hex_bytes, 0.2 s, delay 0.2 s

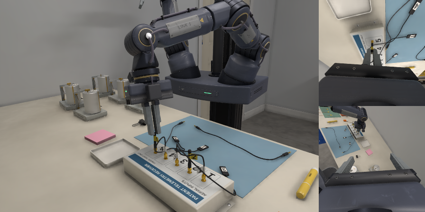R -128 -125 1021, -11 59 -80, -90 -40 -17, 110. L -23 240 533, 11 97 -24, 91 0 41, 7. Camera 346, -1 32 95, 100 4 0

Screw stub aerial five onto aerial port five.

7FC8048008008008000007FD7FF80C9507FDCE7F06
